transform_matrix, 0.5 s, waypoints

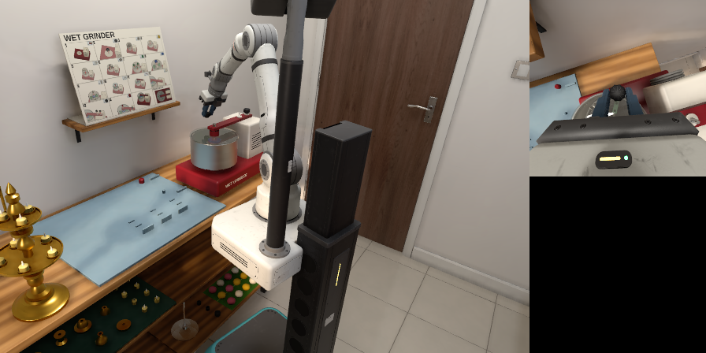R 670 -168 1071, 47 -1 -88, -3 -100 0, 28. Base. Camera -656 809 1611, 62 -64 -46, -69 -72 6
matrix: 0.881 -0.030 0.472 0.670 -0.028 -1.000 -0.012 -0.168 0.472 -0.003 -0.881 1.071; gripper: 0.028
base: 0.000 0.000 0.000

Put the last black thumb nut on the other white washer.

matrix: 0.887 -0.055 0.459 0.620 -0.051 -0.998 -0.021 -0.275 0.459 -0.005 -0.888 1.096; gripper: 0.000
